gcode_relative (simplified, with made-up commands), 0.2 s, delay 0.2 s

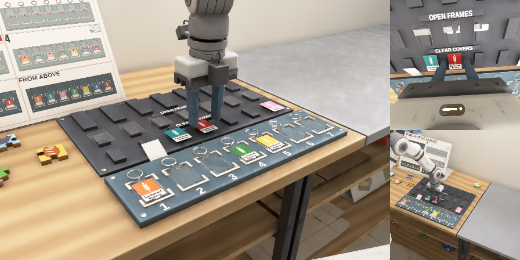R 582 24 21, 0 0 -100, 37 -93 0, 44. Camera 0 197 317, 85 -23 -47, -24 -97 2

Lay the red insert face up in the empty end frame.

G91 G1 X0.0 Y0.1 Z-4.5
